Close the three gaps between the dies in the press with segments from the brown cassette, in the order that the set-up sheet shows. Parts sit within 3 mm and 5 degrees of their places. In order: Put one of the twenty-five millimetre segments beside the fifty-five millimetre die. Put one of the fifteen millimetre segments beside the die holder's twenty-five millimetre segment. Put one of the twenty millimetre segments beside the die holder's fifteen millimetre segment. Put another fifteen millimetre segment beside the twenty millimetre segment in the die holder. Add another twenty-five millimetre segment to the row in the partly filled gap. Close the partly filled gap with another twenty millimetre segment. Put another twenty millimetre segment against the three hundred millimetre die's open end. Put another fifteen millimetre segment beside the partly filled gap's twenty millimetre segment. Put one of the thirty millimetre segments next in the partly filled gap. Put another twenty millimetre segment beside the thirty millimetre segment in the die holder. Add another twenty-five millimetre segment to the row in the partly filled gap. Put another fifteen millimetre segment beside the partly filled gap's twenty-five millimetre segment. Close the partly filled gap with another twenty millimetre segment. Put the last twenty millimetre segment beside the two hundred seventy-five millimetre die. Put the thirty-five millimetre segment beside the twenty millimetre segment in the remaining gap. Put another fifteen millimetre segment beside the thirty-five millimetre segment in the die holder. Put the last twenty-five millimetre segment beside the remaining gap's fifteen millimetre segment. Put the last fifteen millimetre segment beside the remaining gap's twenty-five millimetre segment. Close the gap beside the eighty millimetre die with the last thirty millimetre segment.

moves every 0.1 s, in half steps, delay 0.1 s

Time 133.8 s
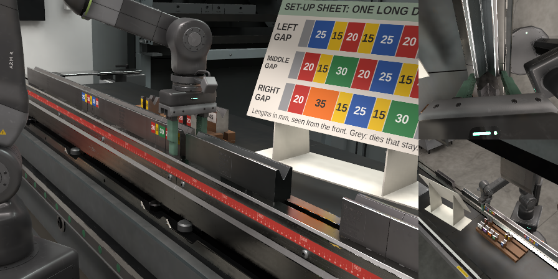C515 R489580513500600501417500444055e407479502

R498442500
R498436504
R497442514
R498456530
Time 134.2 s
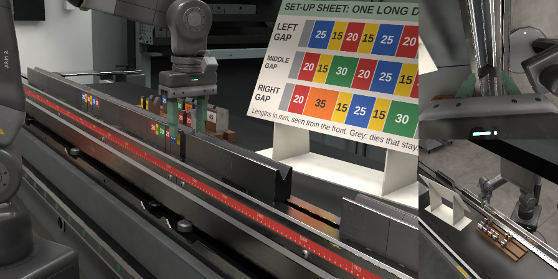C515 R489568514500600501417500444055e403478501

R498474552
R497488572
R496496588
R495498599
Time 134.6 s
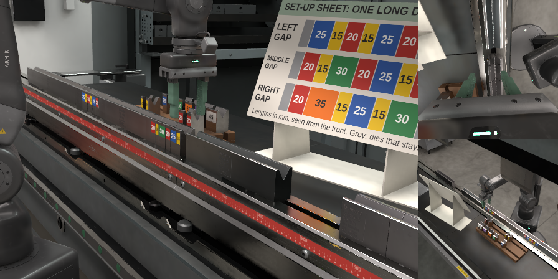C515 R489562526500600500417500444055e404478503

R493500603
R495500601
R496500590
R495500579
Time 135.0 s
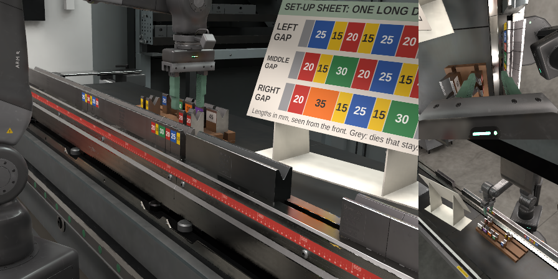C515 R488562546500600500417500444055e407479508

R496500558
R497498540
R498498524
R499500514
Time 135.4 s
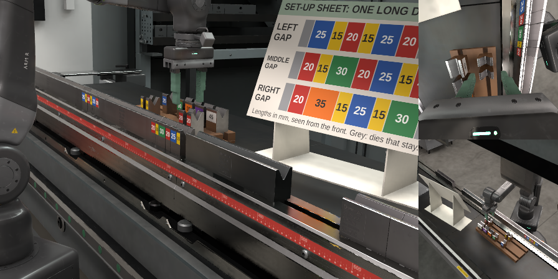C515 R488562560500600500417500444055e411480513

hold
hold
hold
hold
R498512500
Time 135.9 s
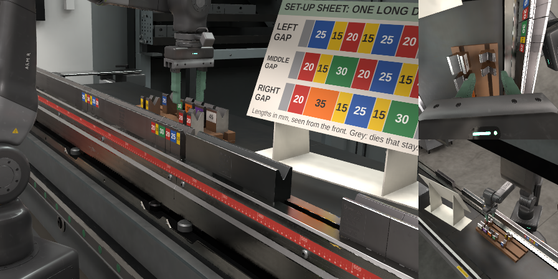C515 R488562561500600500417500444055e411481514

R496526498
R496544498
R498556498
R500556500
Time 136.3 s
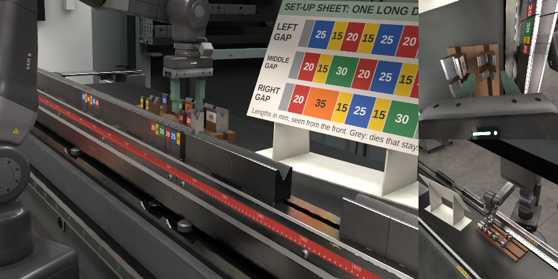C515 R487569561500600500417500444055e412481515

R500546500
R498530498
R498516498
R498506500
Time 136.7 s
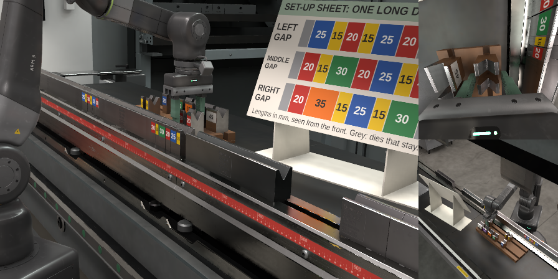C515 R488578561500600500417500444055e415482517

hold
hold
R498498498500500500460
R498498498500500500460
R498500498500500500460
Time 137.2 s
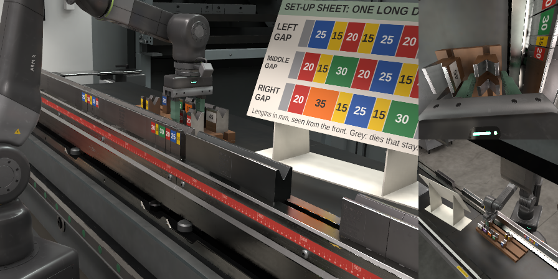C515 R487579561500600500417500444052e415482517

R498500500500500500460
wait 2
R498498500
R498488500
R498472500
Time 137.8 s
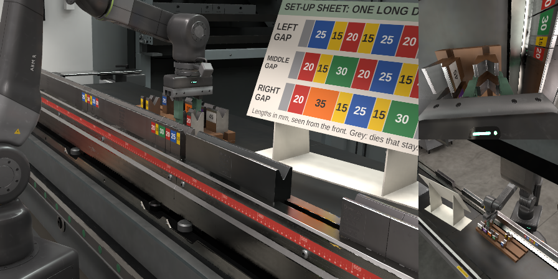C515 R487578561500600500417500444036e415482517

R500452498
R500436498
R498426498
R498428500
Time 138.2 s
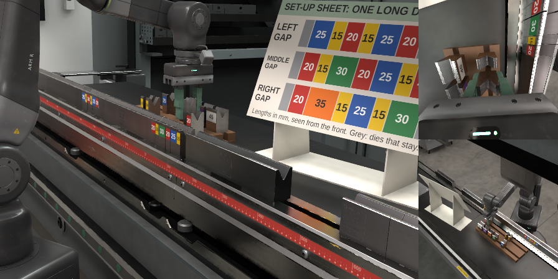C515 R488568561500600500417500444036e412481514

R498446500
R498466500
R498484498
hold
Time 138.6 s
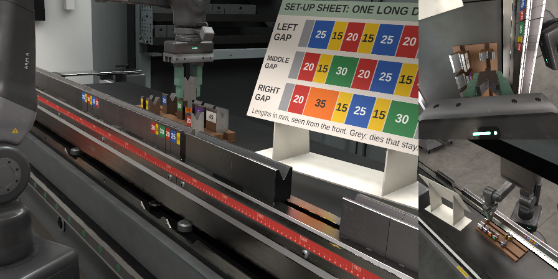C515 R487558561500600500417500444036e411480513

hold
hold
R499498484
R502496466
R504496444
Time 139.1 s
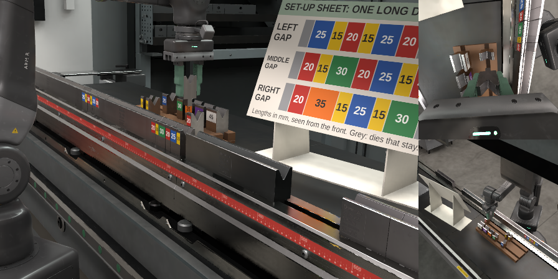C515 R488558559500600500417500444036e410480512

R505498423
R505496405
R505496395498500498500
R506496391
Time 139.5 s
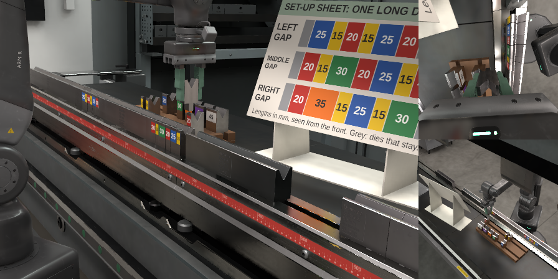C515 R489558544499600501417500444036e407479507

R507498393
R505498401
R504496418
R502496438
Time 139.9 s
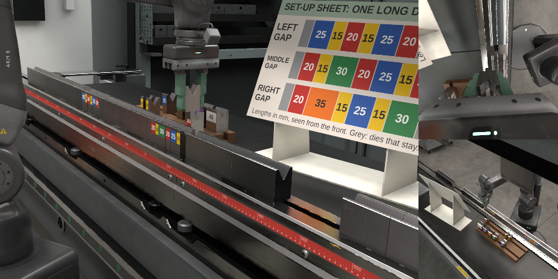C515 R490558519500600500417500444036e402478501

R501498456
R502502474
R501506486
R500512494
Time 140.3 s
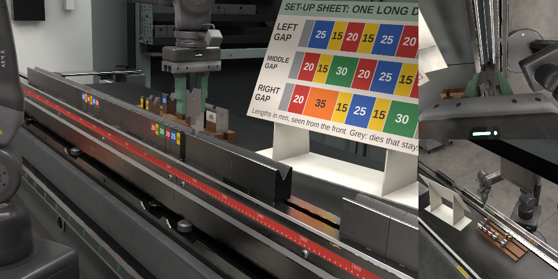C515 R491558511500600500417500444036e402478500

R498516498
R498514500
R498508502
hold
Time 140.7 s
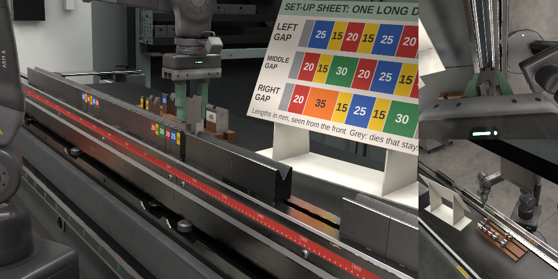C515 R491562510500600500417500444036e402478500

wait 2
R498498500
R498500500
R498502500
R498506500
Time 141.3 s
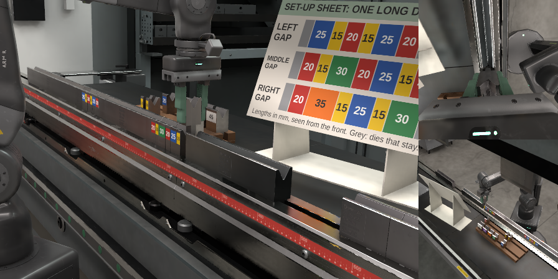C515 R491562510500600500417500444036e403478500

R498508500
R498510500
R498508500
R498508500
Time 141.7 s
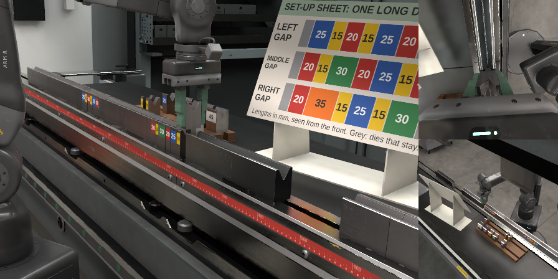C515 R491565510500600500417500444036e403478500

R498508500
R498508500
R498508500
R498510500
